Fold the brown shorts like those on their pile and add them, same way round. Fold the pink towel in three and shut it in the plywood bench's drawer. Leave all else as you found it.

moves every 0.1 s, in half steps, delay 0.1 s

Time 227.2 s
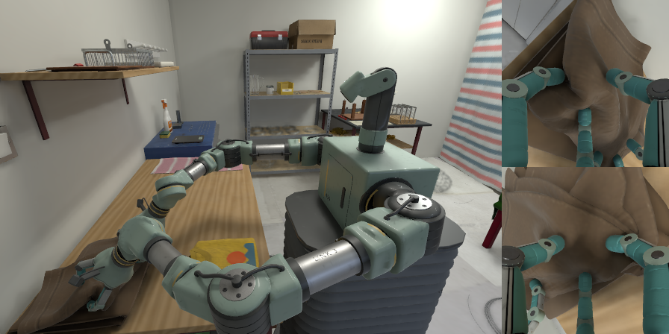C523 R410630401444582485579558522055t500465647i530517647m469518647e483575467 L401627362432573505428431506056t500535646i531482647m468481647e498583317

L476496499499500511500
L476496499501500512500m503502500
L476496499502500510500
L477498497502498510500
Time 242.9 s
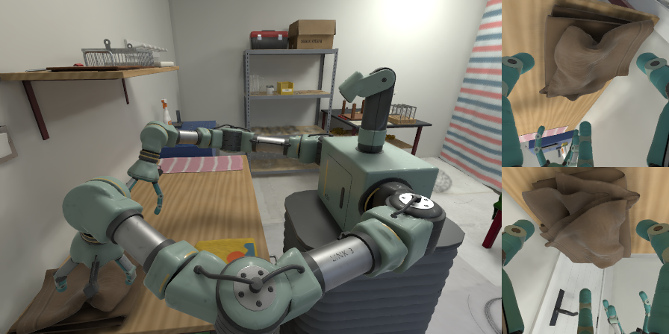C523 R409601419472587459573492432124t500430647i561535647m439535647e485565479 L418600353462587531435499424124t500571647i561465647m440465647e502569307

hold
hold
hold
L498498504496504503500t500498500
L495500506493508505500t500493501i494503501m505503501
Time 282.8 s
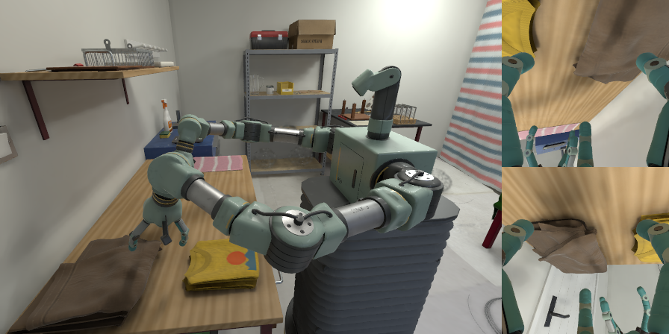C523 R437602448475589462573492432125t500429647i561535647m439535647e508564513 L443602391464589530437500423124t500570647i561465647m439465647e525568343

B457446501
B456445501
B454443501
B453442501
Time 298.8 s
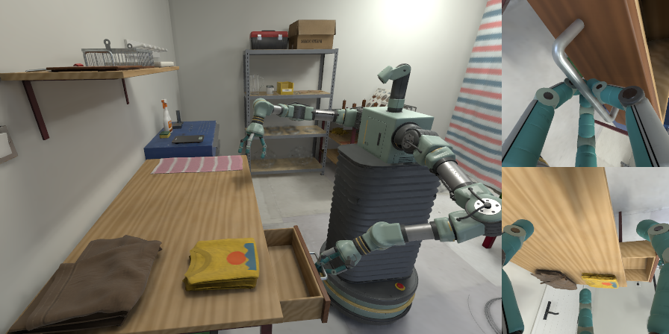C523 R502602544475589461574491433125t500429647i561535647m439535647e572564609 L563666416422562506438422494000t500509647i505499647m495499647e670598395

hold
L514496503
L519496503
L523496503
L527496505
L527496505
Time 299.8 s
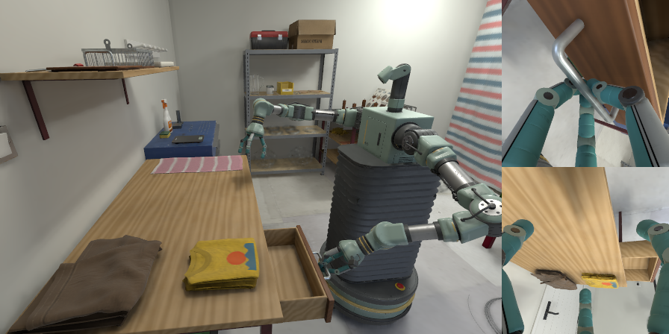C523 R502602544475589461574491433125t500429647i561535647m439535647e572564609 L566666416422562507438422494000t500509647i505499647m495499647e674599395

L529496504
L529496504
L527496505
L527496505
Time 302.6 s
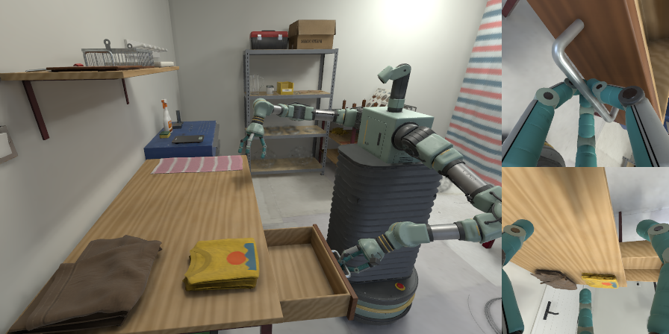C523 R502602544475589461574491433125t500429647i561535647m439535647e572564609 L584666418422562507438422494000t500509647i505499647m495499647e695605400

L527496505e522508509
L527496505e522506509
L527496505e523508512
L529496504e523508512
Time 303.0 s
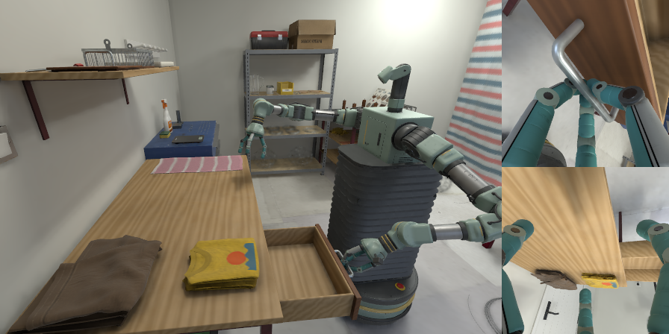C523 R502602544475589461574491433125t500429647i561535647m439535647e572564609 L586666418422562507438422494000t500509647i505499647m495499647e698606402

L529496504e525508513
L529496504e523508512
L528496503e523508512
L527496505e523508512
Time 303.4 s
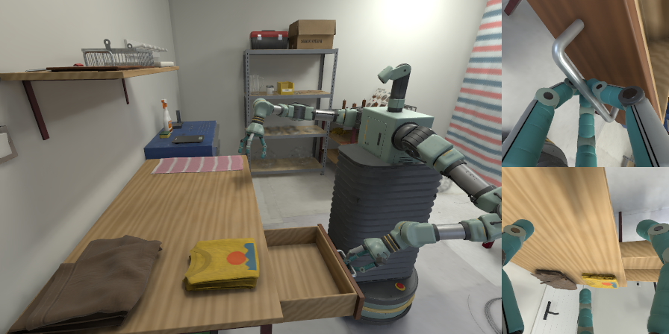C523 R502602544475589461574491433125t500429647i561535647m439535647e572564609 L589666418422562507438422494000t500509647i505499647m495499647e702607404

L527496505e523508512
L527496505e521506511
L527496505e518502509
L504494502e495500497
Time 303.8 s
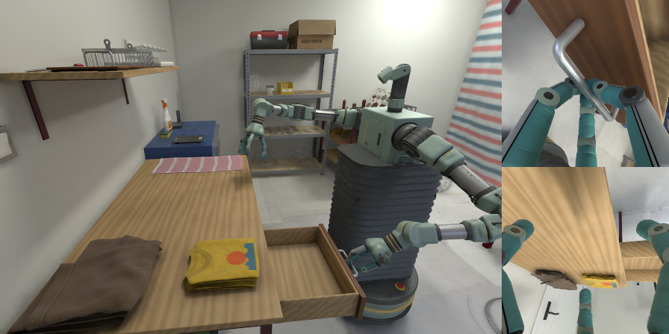C523 R501602544475589461574491433125t500429647i561535647m439535647e572564609 L590666419422562507438422495000t500510647i505500647m495500647e704609405

Lt500473482i468515472e491500495
L504494502
hold
hold
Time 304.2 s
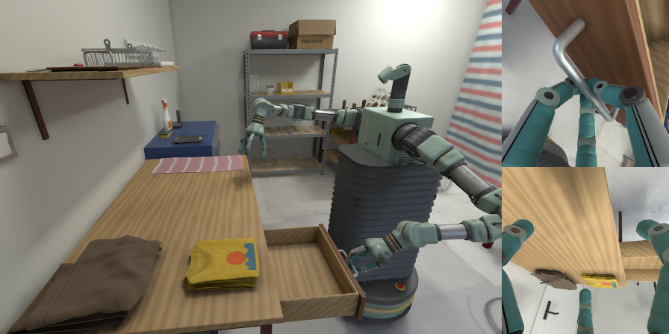C523 R502602544475589461574491433125t500429647i561535647m439535647e572565609 L590666419422562507438422494000t500510647i505500647m495500647e703609405

hold
L502496501
hold
hold
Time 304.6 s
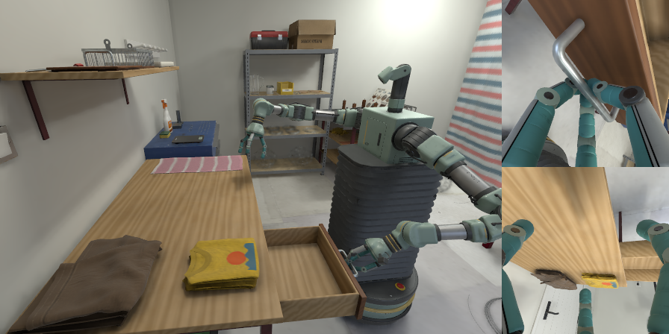C523 R502602544475589461574491433125t500429647i561535647m439535647e572565609 L589666419422562507438422494000t500509647i505500647m495500647e703609405

L504496502
hold
L502496501
hold
Lt500475483i469516472m531516472
Lm530516471
Lt500476483i470516471
Li471516472m529516472
Lt500477483m528516472
Li472516472
Lt500478484i473515473m527516473
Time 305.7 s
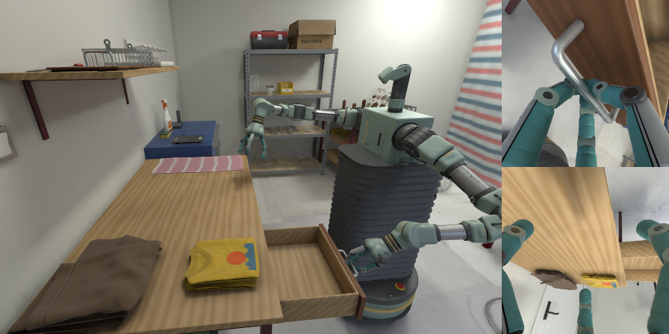C523 R502602544475589461574491433125t500429647i561535647m439535647e572565609 L589666418422562507438422494000t500509645i505500645m495500646e702609405

L505496503t500484489i481511482m519511482
L510494503t500498497i498502495m502502495e506506505
Lt500508501i511494501m489495501
Lt500508501i512494502m488494502
L505496503i509495503m491495503
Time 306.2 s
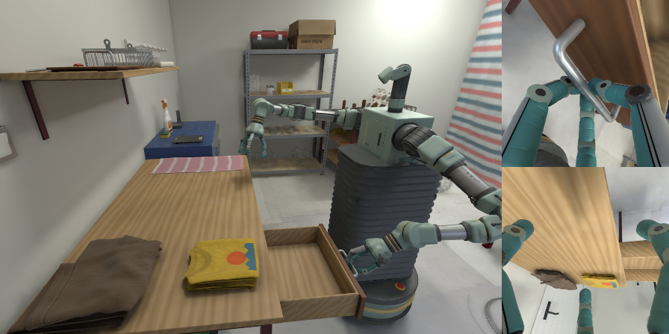C523 R502602544475589461574491433125t500429647i561535647m439535647e572565609 L590666419422562507438422494012t500515646i513496645m488496645e703610405

Lt500500499i498500499m502500499
Lt500489495i485507492m516508492
Lt500499501i499499501m501499501
Lt500502501i502498501m499498501
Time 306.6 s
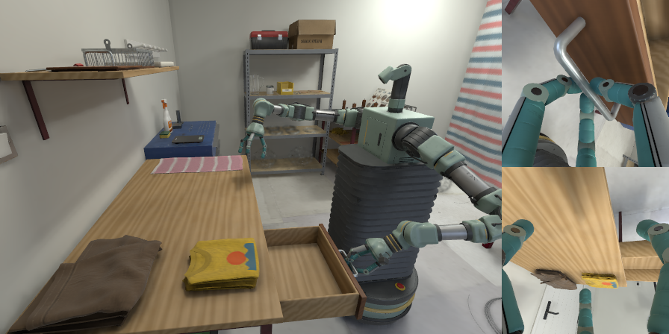C523 R502602544475589461574491433125t500429647i561535647m439535647e572565608 L590666419422562507438422494004t500514645i508498643m493497643e703610405

Lt500494496i493503495m508504494
Lt500481489i477512483m523512482
Lt500479488i476513482m524513481
hold
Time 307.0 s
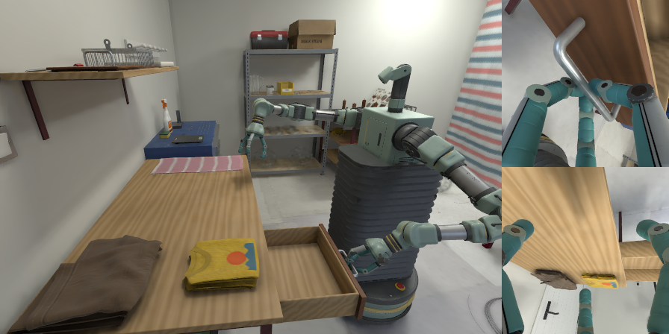C523 R502602544475589461574491433125t500429647i561535647m439535647e572565609 L589666419422562507438422494000t500511643i505500641m495499641e703610405

Lt500485491i482508487m518509486
Lt500490495i488504493m512506493
Lt500492496i490503495m510504495
Lt500496498i495500498m505502498
Lt500502501i503496502m497497502
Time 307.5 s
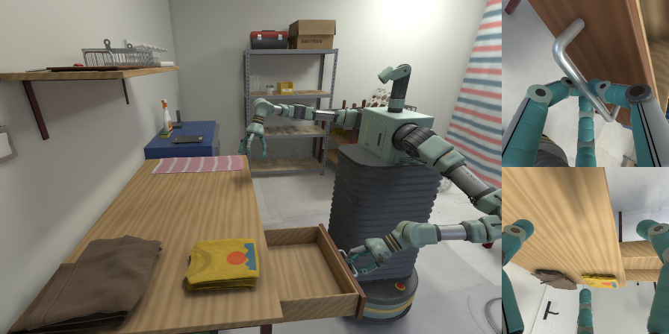C523 R502602544475589461574491433125t500429647i561535647m439535647e572565609 L590666419422562507438422494000t500511644i506499642m495498643e703610405

Lt500506502i509492504m490493504
Lt500506502i509493504
Lt500505502
Lt500505501i505497501m494497501
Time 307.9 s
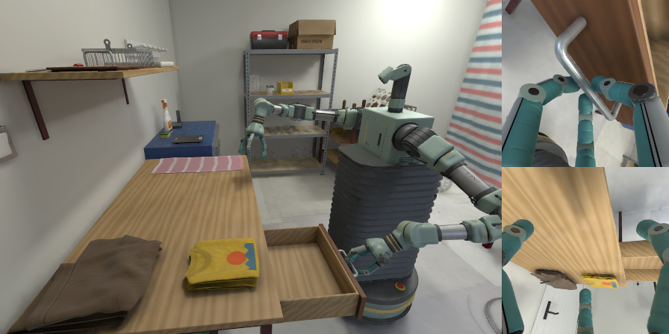C523 R502602544475589461574491433125t500429647i561535647m439535647e572565608 L590666419422562507438422494018t500518647i515492646m486492646e704610406

L502498501t500503500
hold
L502498501m499499500
Lt500503500i503498500m498498500
Lm498498500
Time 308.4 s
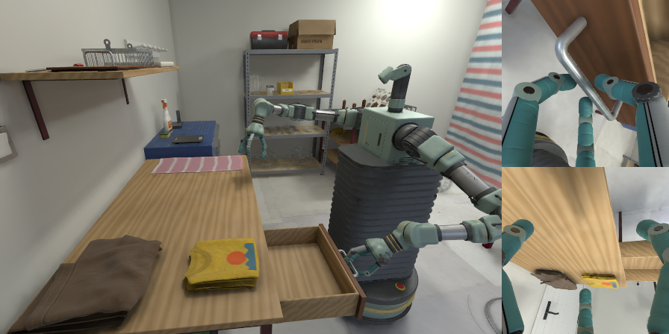C523 R502602544475589461574491433125t500429647i561535647m439535647e572565608 L590666419422562507438422494026t500522647i518490646m482490647e704610406

Lt500502500
hold
Lt500502500i502498500m497499500
hold
L501498503t500502500i502499500m498499500
hold
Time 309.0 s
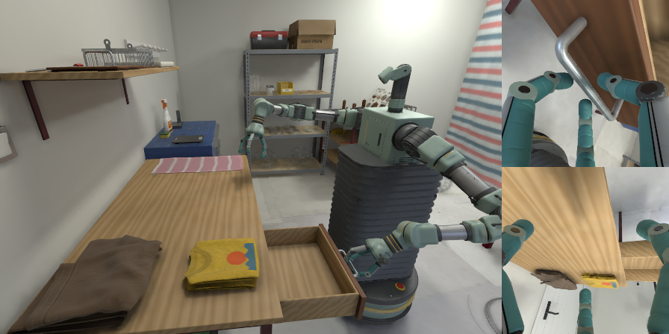C523 R502602544475589461574491433125t500429647i561535647m439535647e572565608 L590666419422562507438422494034t500525647i522487646m478488647e703610406

hold
hold
L515492501t500502500i502499500m498499500
L528486499t500504500i503498500m497498500e524492506
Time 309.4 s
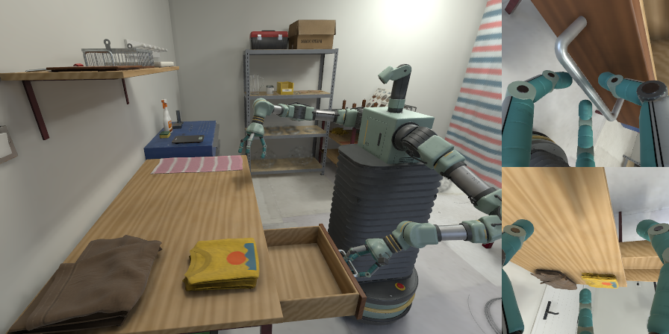C523 R502602544475589461574491433125t500429647i561535647m439535647e572565608 L590667419422562507438422494037t500526647i523487646m477487647e704610406

L538482497e536492512
L541478499t500503500i503498500m497498500e540498519
L538474500t500503500i503499500m497498500e541500521
L534472500t500503500i503498500m497498500e536502521
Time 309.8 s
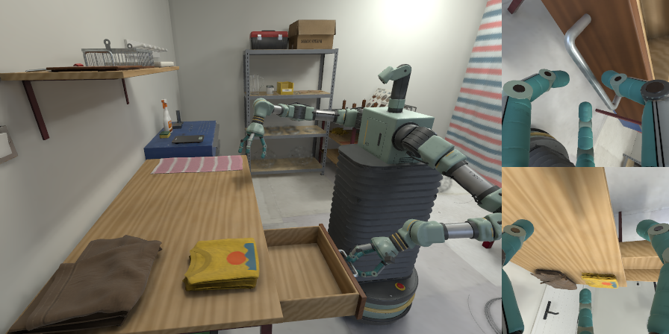C523 R502602544475589461574491433125t500429647i561535647m439535647e572565608 L596664418422562507438422494045t500531647i526485647m474485647e710609408

L525466500t500503500i503498500m497498500e528498515
L516462499499502502500t500503500i503498500m497498500e519492508
L508452502497506501500t500504500i504498500m496498500e512488499
L501444503497508501500e505488496
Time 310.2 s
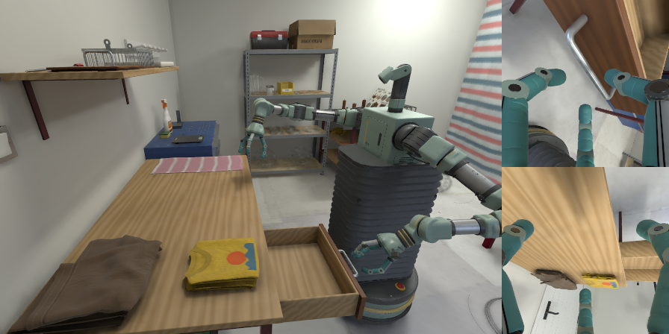C523 R502602544475589461574491433125t500429647i561535647m439535647e572565608 L599659418421561507438421495054t500535647i530482647m470482647e714608410

L498432504496510503500t500505500i504498500m496498500e501494498
L494424503498512504500e498502499
L491416504498512504500t500506500i505497500m495497500e495510502
L490412506498512504500t500503500i503498500m497498500e488502494
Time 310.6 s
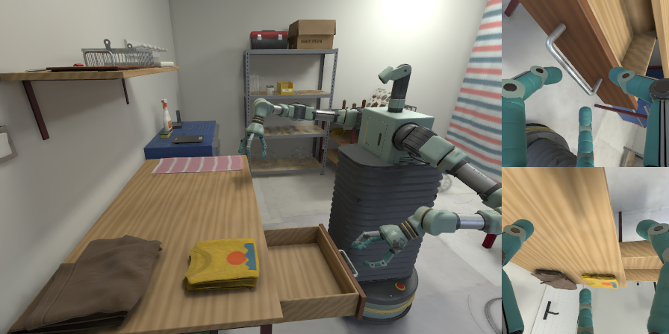C523 R502602544475589461574491433125t500429647i561535647m439535647e572565608 L598648418421561511439421500064t500540647i534480647m466480647e715608410

L486414509496512503500t500506500i506497500m494497500e481492485
L484420510496512503500t500503500i503498500m497498500e476488481
L480428512496514503500t500506500i506497500m494497500
L475434514496514503500t500503500i503498500m497498500
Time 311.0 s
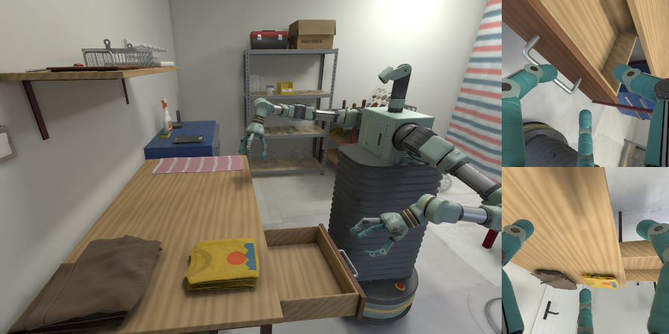C523 R502602544475589461574491433125t500429647i561535647m439535647e572564608 L595636419421560515440420505075t500546647i539477647m461477647e712607408

L470440518498514504500t500506500i506497500m494496500
L463444523498512504500t500504500i503498500m497498500
L459446526498512504500t500506500i506497500m494497500
L455450530496512503500i503498500m497498500
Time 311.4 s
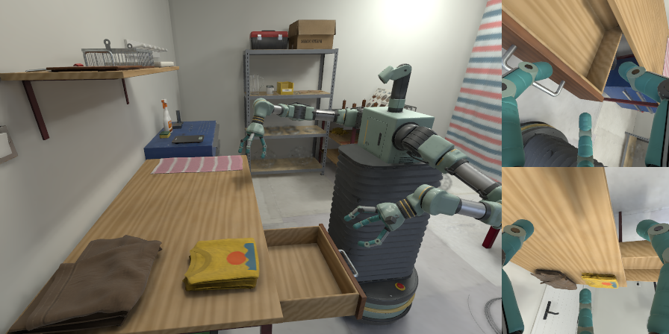C523 R502602544475589461574491433125t500429647i561535647m439535647e572565608 L590627422422559520442419510087t500552647i544474647m456474647e706603403

L452454531496512503500t500505500i505497500m495497500
L451460533496510503500t500504500
L451464533498510504500t500505500i505497500m496498500
L452468531498508504500m497498500
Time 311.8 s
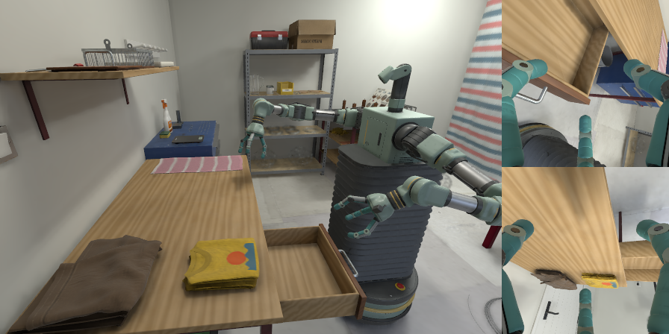C523 R502602544475589461574491433125t500429647i561535647m439535647e572565609 L582621427422558523444419515098t500558647i549472647m451471647e696598398

L454470532498508504500t500504500i504498500m496498500
L455474530498508504500
L455476530498508504500t500503500i503498500m497498500
L457478530497508501500
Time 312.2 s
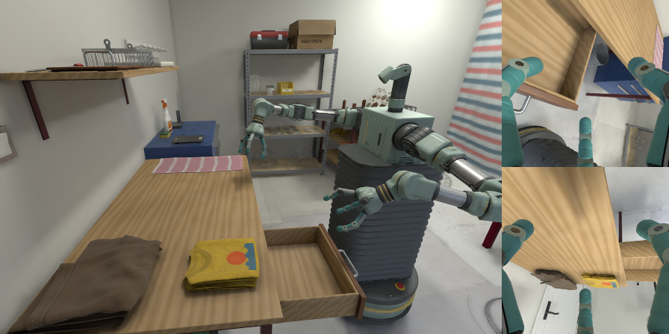C523 R502602544475589461574491433125t500429647i561535647m439535647e572564609 L575618432422557526446418518107t500562647i553469647m447469647e687591394

L470484523
hold
hold
hold
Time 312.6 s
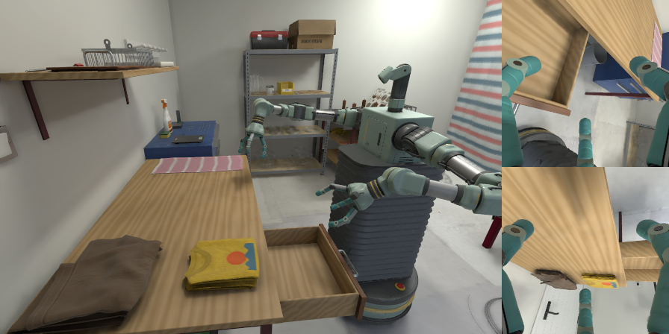C523 R502602544475589461574491433125t500429647i561535647m439535647e572564609 L571616435423558528446418520109t500563647i554469647m446469647e681585392

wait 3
R502498501
R504498497499496502500
R506496489497490505500
R508496481494482508500
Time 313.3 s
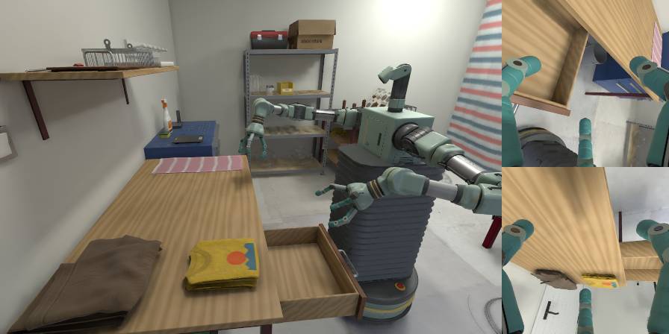C523 R502602543475588461574491434125t500429647i561535647m439535647e572565609 L571616435423558528446418520109t500563647i554469647m446469647e681585392

R509494473492476511500e502508501
R510492467490470515500e500504500
R515488458487464520500e502506505
R519486451483458523500e502508505
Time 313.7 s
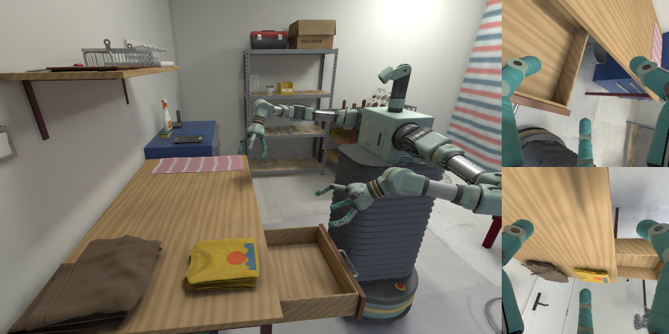C523 R503601539475585454583494444125t500429647i561535647m439535647e572566609 L571616435423558528446418520109t500563647i554469647m446469647e681585392

R523484444481454528500e501510507 Le496492498
R525480439477452531500e501512507
R530474434474450536500e502514510
R533470432470450541500e501512512
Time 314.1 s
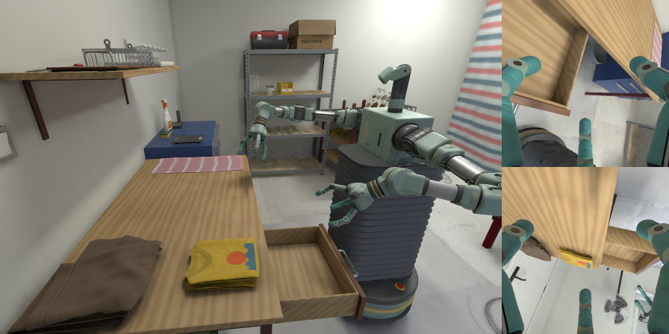C523 R506599529476576440594503466125t500429647i561535647m439535647e572567611 L571616435423558528446418520109t500563647i554469647m446469647e681585392

R539466430466450543500e501514512
R541458431463452549500e503516515
R541452434460456551500e503522515
R541446438458462555500e505522516 Le496492498
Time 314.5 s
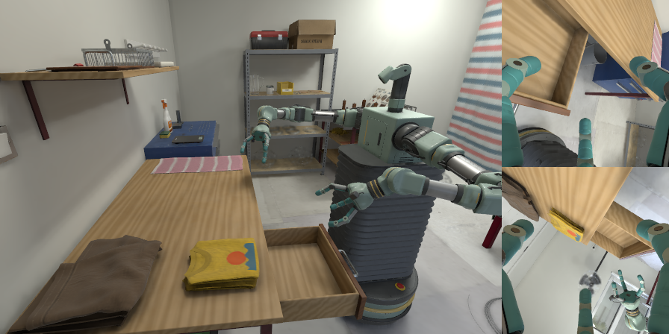C523 R512593517479559422597522490125t500429647i561535647m439535647e573569614 L571616435423558528446418520109t500563647i554469647m446469647e681585392

R540440444457468556500e502522517
R538440452456476558500e504522518
R533440463457486556500e507522522
R526442473459496557500e506524519
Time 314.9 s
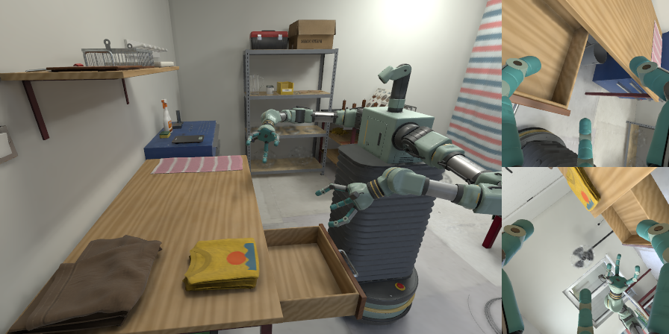C523 R517584508480533408587549499125t500429647i561535647m439535647e574571617 L571616435423558528446418520109t500563647i554469647m446469647e681585392

R516446486462506555500e506522519
R507456499468516553500e509526523
R498470512474526550500e509526525
R490484524484536544500e510528523
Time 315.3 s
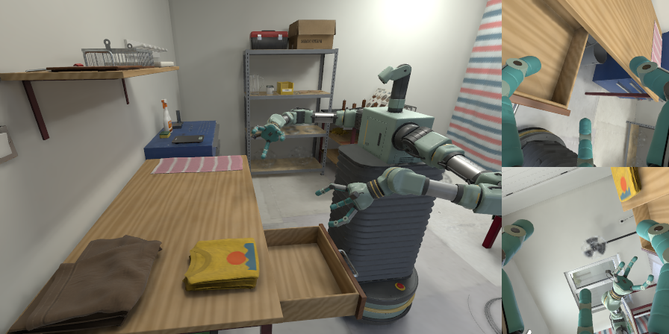C523 R520576505472507404569571485125t500429647i561535647m439535647e575574621 L571616435423558528446418520109t500563647i554469647m446469647e681585392

R482498534492544537500e510526523
R479508541499548527500e509524521
R478514547503550515500e509520518
R478516551505550503500e508516515
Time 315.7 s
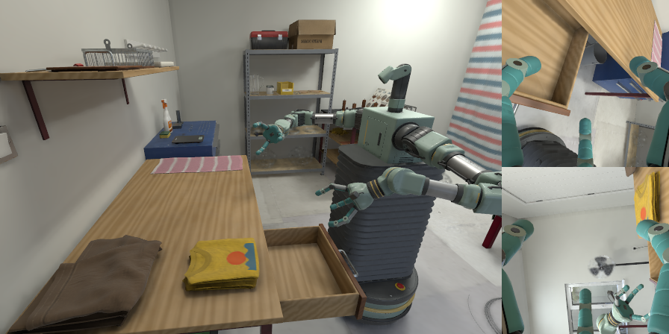C523 R516575510451496413549581468125t500429647i561535647m439535647e577577625 L571616435423558528446418520109t500563647i554469647m446469647e681585392

R481518553507550490500e505506512
R488522557508548481500e504504509
R496530559511546474500e504504509
R505538559515544472500e503504506
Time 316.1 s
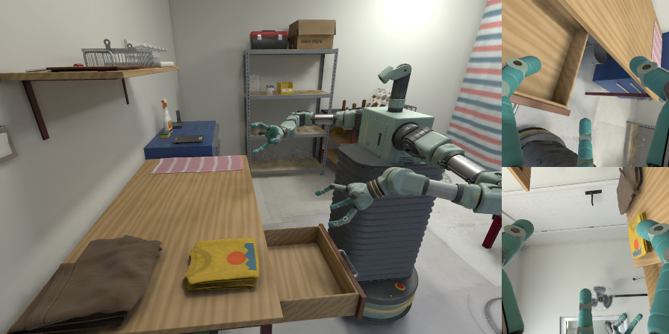C523 R513578518430501429543580459125t500429647i561535647m439535647e578578627 L571616435423558528446418520109t500563647i554469647m446469647e681584392

R517546558521538468500e503502504
R527554557526534468500e501496503
R537558558532528469500e503498508
R545560557536524469500e501498503
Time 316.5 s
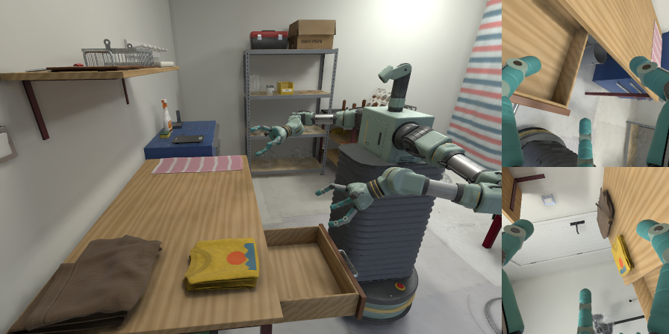C523 R514586528419520445547577458125t500429647i561535647m439535647e578578628 L571616435423558528446418520109t500563647i554469647m446469647e681584392

R551558558540520471500e502500505
R556554557543514473500e501498503
R561552557544510476500e502498505
R562546555543506478500e502498505
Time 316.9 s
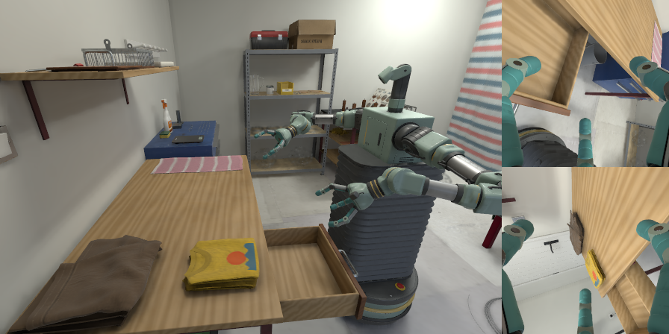C523 R522596536418542460555577469125t500429647i561535647m439535647e579578629 L571616435423558528446418520109t500563647i554469647m446469647e681585392

R561540552544502480500e501498503
R558534549543498482500e501500503
R555528547540496485500e502502501
R550524542536496487500e501500503
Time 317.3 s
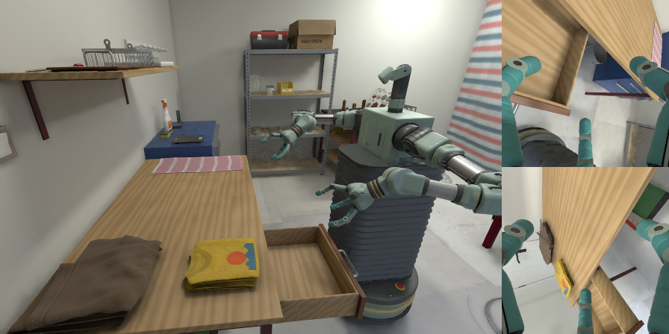C523 R531603545423558473563576486125t500429647i561535647m439535647e579578630 L571616435423558528446418520109t500563647i554469647m446469647e681585392

R547520540533494488500e501500498
R541516535531494492500e499498497
R536510530527492492500e501500503
R529506526523494494500
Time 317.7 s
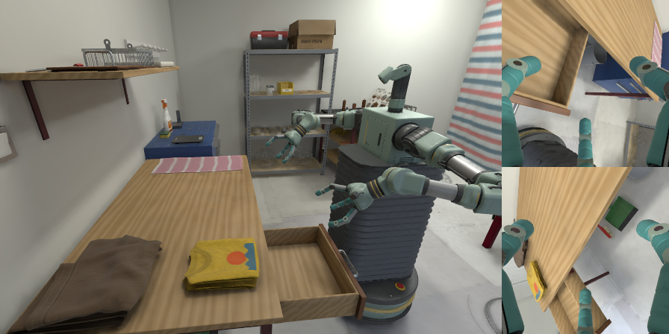C523 R538607551428567482568574502125t500429647i561535647m439535647e580578631 L571616435423558528446418520109t500563647i554469647m446469647e681585392

R525504522518494496500e501500498
R518502516513496496500e500502500
R512502511510498498500
R507500508505498498500
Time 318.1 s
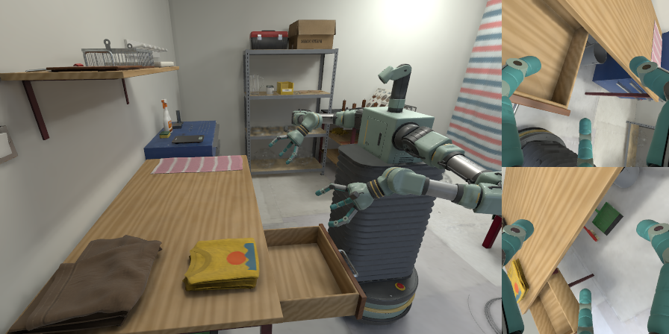C523 R542608554430570487569571511125t500429647i561535647m439535647e580578631 L571616435423558528446418520109t500563647i554469647m446469647e681584392

hold
hold
hold
hold
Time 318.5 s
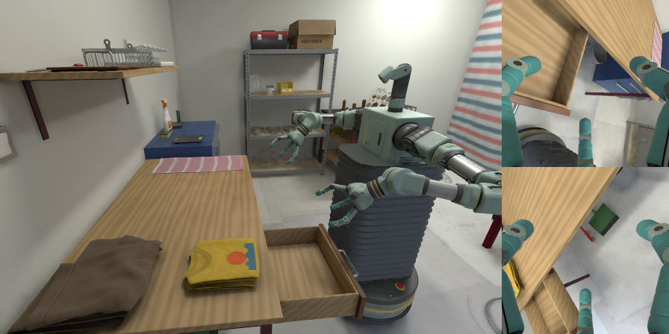C523 R542608555431571487570571513125t500429647i561535647m439535647e580578631 L571616435423558528446418520109t500563647i554469647m446469647e681584392

hold
hold
hold
R503498504
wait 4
L503494504501500503500
L503492508503502504500
L502490514507504504500
L501486521511506506500
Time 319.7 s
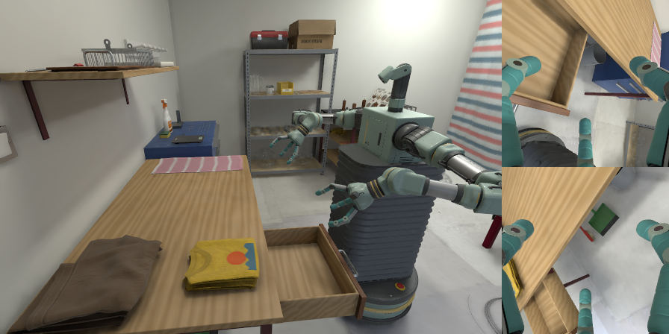C523 R542608555431571487570571513125t500429647i561535647m439535647e580578631 L571616435423557528447418519109t500563647i554469647m446469647e682585392

L499482529516506508500e497510501
L498476535519508512500e499518502
L497470541522510514500e496520503
L496464546527510517500e498524504
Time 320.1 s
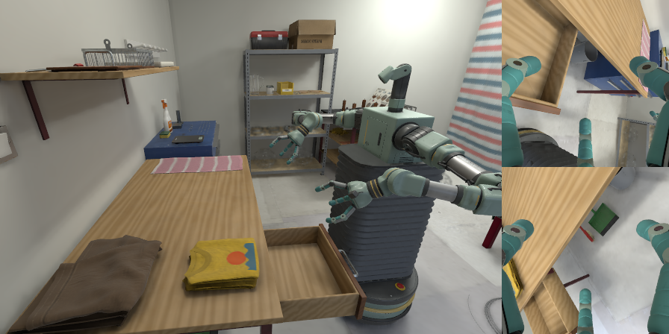C523 R542609555431571487570571513125t500429647i561535647m439535647e580578631 L570613439421551536451414514109t500563647i554469647m446469647e682587393

L495454549531510518500e495526504
L494446551535510523500e495526504
L491438552539510525500e490530506
L490430549544510528500e487534507
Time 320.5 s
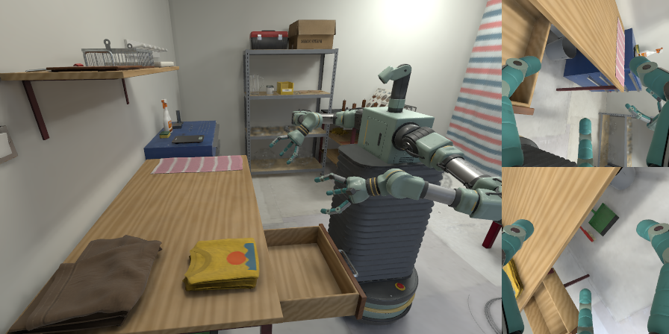C523 R542608555431571487570571513125t500429647i561535647m439535647e580578631 L569606447419536547461408502109t500563647i554469647m446469647e681592393

L488422545548508530500e485540508
L486416540551504531500e478546511
L483410532553500532500e474546511
L481406524555498533500e468548513
